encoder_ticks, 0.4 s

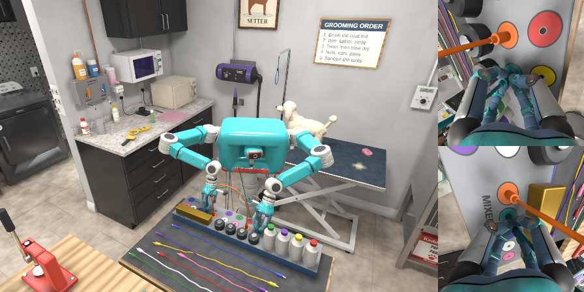R joints 90 61 -88 118 73 -78 146, 469 -229 988, 34 -13 -93, 35 -90 25, 1, tips 0 -3 122, 10 0 123, 0 11 123, -6 0 122. L joints 97 36 -97 87 -102 46 -87, 577 38 978, 44 -27 -85, -89 -27 -38, 4, tips 0 4 121, 15 0 122, 0 -14 122, -5 0 123. Torso joints 468. Base. Camera 1487 -53 1923, -87 -9 -48, -10 99 -1
3075,2737,1044,3387,2879,1163,3712,1,0,-3,122,10,0,123,0,11,123,-6,0,122,3152,2455,945,3038,889,2569,1053,4,0,4,121,15,0,122,0,-14,122,-5,0,123,468,0,0,2048

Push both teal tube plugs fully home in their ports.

3072,2736,1042,3383,2878,1166,3707,0,0,16,107,-20,0,100,0,-20,100,22,0,100,3139,2436,938,3017,886,2568,1045,0,0,-24,94,-26,0,83,0,26,82,35,0,75,468,0,0,2048
